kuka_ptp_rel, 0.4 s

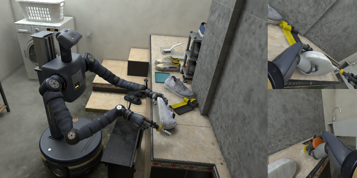R joints 49 31 -51 99 -23 -69 116, 719 -187 782, 87 20 -45, 44 -74 52, 17, tips 15 30 124, 24 62 125, 7 62 125, -10 43 56, -22 42 51. L joints 38 28 -34 85 47 -17 81, 714 102 742, 40 -91 -8, -92 -40 -3, 53, tips 15 -12 124, 21 -78 125, 4 -82 125, -12 -79 121, -27 -77 109. Torso joints 400. Base. Camera 827 -1069 1564, -22 82 -53, 95 30 6

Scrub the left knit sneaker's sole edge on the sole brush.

R: PTP_REL {A1 -6.38, A2 -4.85, A3 7.95, A4 3.19, A5 0.91, A6 -3.54, A7 15.75}
R: GRIP(2.1)
L: PTP_REL {A1 0.06, A2 -0.01, A3 0.09, A4 0.09, A5 -0.05, A6 -0.19, A7 0.07}
L: GRIP(38.2)
SET_torso({t1 -1.3})
